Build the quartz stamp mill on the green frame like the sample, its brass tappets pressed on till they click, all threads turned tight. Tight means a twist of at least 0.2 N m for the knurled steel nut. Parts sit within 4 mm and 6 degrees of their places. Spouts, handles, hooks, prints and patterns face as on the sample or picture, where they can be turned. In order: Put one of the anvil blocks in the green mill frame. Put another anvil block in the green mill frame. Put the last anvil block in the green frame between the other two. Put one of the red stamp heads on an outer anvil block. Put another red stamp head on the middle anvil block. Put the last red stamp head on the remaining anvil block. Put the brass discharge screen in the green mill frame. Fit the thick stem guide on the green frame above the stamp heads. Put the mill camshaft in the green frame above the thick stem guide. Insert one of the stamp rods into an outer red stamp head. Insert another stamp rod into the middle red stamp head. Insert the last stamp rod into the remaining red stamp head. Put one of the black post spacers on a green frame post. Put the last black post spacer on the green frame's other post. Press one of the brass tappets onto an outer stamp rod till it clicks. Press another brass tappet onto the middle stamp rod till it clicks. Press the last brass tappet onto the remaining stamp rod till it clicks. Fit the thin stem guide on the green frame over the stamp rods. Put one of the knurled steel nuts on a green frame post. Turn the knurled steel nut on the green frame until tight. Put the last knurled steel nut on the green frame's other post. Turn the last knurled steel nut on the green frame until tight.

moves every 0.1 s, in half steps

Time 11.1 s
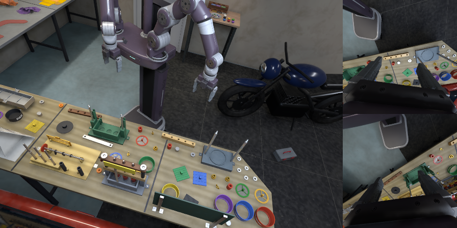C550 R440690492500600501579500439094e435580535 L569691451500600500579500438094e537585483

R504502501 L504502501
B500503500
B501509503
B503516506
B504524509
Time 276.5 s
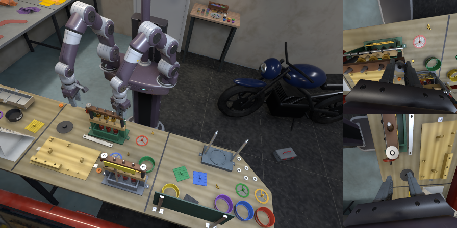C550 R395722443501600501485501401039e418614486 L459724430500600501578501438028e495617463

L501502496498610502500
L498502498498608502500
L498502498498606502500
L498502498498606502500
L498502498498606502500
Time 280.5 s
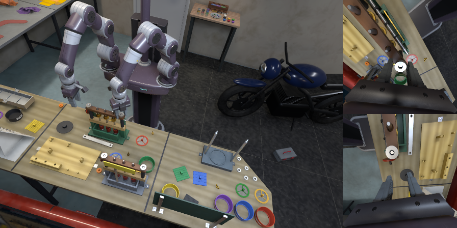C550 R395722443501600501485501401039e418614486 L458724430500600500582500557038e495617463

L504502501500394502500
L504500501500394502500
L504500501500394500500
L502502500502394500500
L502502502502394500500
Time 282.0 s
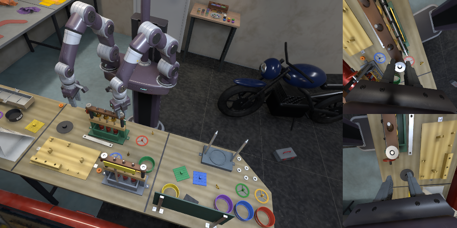C550 R395722443501600501485501401039e418614486 L458724430499600501583500555027e495617463

L502502498498604502500
L502502498498604502500
L500502498498604502500
L500502498498606502500
L500502498498604502500
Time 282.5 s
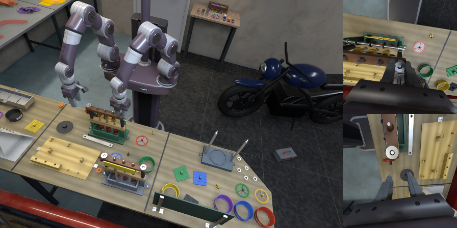C550 R395722443501600501485501401039e418614486 L458724430500600501592500460027e495617463

L500502498498604502500
L500502498498602502500
L500502498498604502500
L500502498498602502500
L500502498497590504500
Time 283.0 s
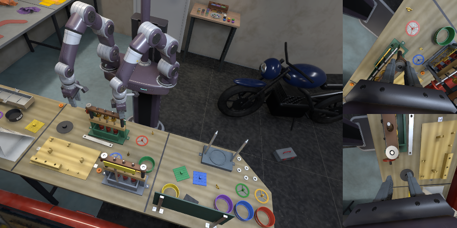C550 R395722443501600501485501401039e418614486 L459724430500600501517501401027e495618463

L500502498499576504500
L500502498500570502500
L500502500498568502500
L500502500498568502500
L500502500498570502500
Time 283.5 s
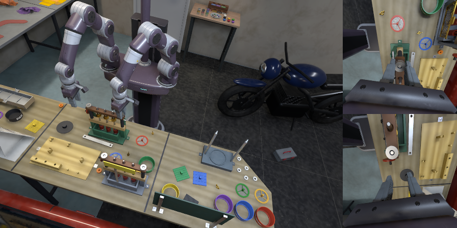C550 R395722443501600501485501401039e418614486 L459724430500600501450501413027e495617463

L500502500498570502500
L500502500500568502500
L500502500500568502500
L500502500498570502500
L500502500500570502500
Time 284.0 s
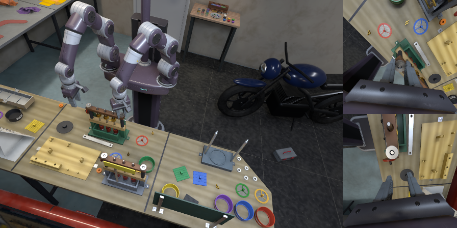C550 R395722443501600501485501401039e418614486 L458724430500600501407500463027e495618463

L500502500500570502500
L500502500500568502500
L500502500500564502500
L500502500500540502500
L502502500500512502500
